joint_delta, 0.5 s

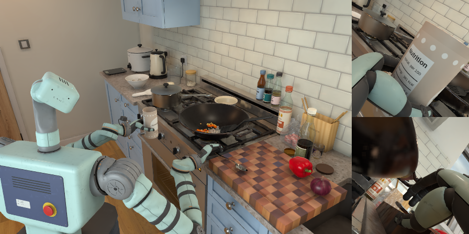R joints 6 44 -2 122 -22 -82 97, 499 -478 47, 62 -61 -49, 35 -34 87, 23, tips 13 22 104, 18 57 105, 3 57 105. L joints 63 12 -46 107 21 -71 148, 515 -169 139, 23 -95 -21, -97 -24 2, 52, tips 12 -7 104, 18 -71 105, 4 -73 105. Torso joints 203. Camera -519 -593 721, 86 26 -44, 27 -96 -3

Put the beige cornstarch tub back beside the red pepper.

R518493542635622396401546t500474500i500526500m500526500 L500500500499500500500485t501482498i500511499m500507499
